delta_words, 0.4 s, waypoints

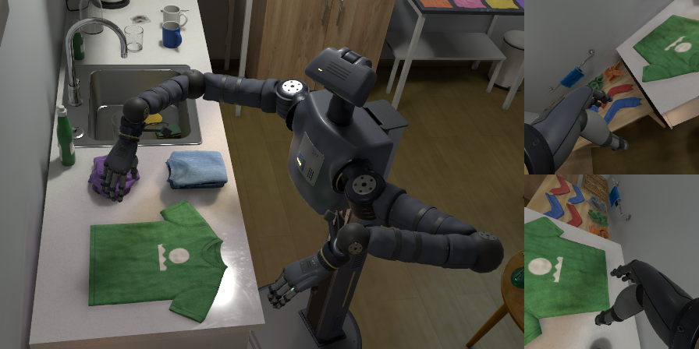R -255 1242 1295, 0 100 0, -30 0 -95, 88, tips 15 -2 125, 21 98 127, 4 103 126, -12 101 122, -28 100 104. L 211 1190 915, 0 100 0, 97 0 23, 88, tips 15 2 125, 21 -98 127, 4 -103 126, -12 -101 122, -28 -101 104. Base. Camera 1434, 7 66 74, 99 -11 0

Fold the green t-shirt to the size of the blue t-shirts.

R left 25 down 13 near 5 ccw 3 close 7t500502499i500497499m500491500r500493500l500496502 L left 75 down 13 away 42 cw 14 close 6t500496500i500501499m500506500r500507500l501505502 B500500500
